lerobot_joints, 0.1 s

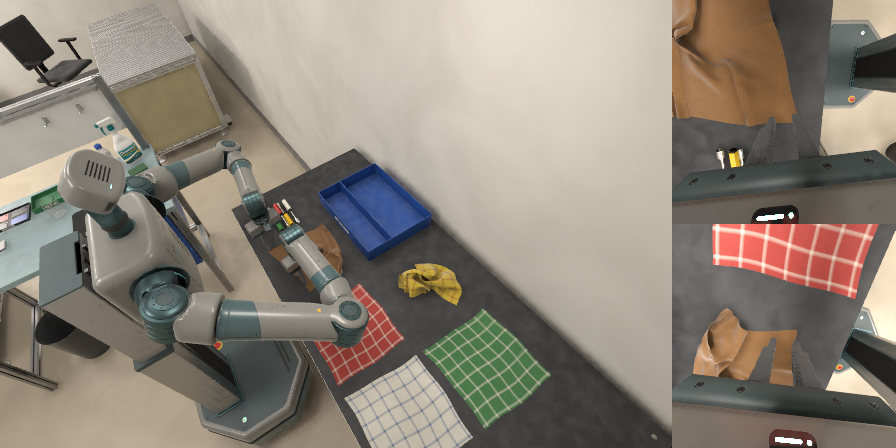R joints 70 31 -91 125 68 -90 -2, 441 -97 42, 1 0 -100, -99 -10 -1, 29. L joints 65 36 -89 134 66 -94 15, 393 129 43, 0 1 -100, -99 -14 0, 30. Torso joints 750. Base. Camera 322 -797 1150, 23 60 -77, 85 -50 -13
{"right_j1.pos": 69.6, "right_j2.pos": 31.4, "right_j3.pos": -91.3, "right_j4.pos": 125.3, "right_j5.pos": 68.4, "right_j6.pos": -90.3, "right_j7.pos": -1.8, "right_grip.pos": 23, "left_j1.pos": 65.3, "left_j2.pos": 36.2, "left_j3.pos": -89.3, "left_j4.pos": 134.5, "left_j5.pos": 65.8, "left_j6.pos": -94.2, "left_j7.pos": 15.2, "left_grip.pos": 24, "t1.pos": 750.2, "forward.pos": 0.0, "left.pos": 0.0, "turn_left.pos": 0.0}

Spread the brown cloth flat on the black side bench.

{"right_j1.pos": 68.1, "right_j2.pos": 32.3, "right_j3.pos": -92.3, "right_j4.pos": 124.4, "right_j5.pos": 66.3, "right_j6.pos": -88.8, "right_j7.pos": -3.5, "right_grip.pos": 23, "left_j1.pos": 63.5, "left_j2.pos": 35.5, "left_j3.pos": -90.4, "left_j4.pos": 133.0, "left_j5.pos": 63.2, "left_j6.pos": -93.1, "left_j7.pos": 14.7, "left_grip.pos": 24, "t1.pos": 750.3, "forward.pos": 0.0, "left.pos": -0.1, "turn_left.pos": 0.0}
